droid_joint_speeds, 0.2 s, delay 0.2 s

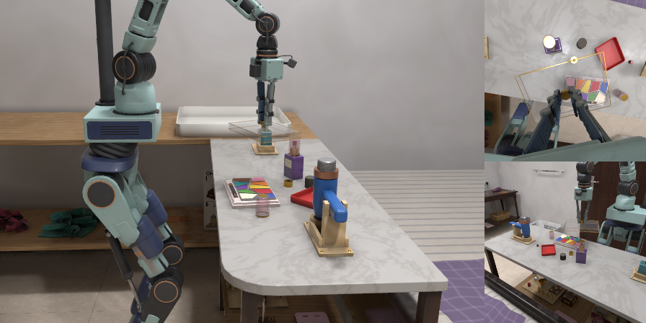R joints 27 17 9 112 -4 51 -41, 436 -140 213, -1 -1 -100, 44 -90 0, 21. Torso joints 378. Base. Camera 229 -1731 537, 8 96 -28, 100 -8 2

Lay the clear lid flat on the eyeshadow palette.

[0.22, 0.36, -0.23, 0.17, 0.05, -0.58, 0.12, 0.92, 0.000, 0.000, 0.000, 0.00]
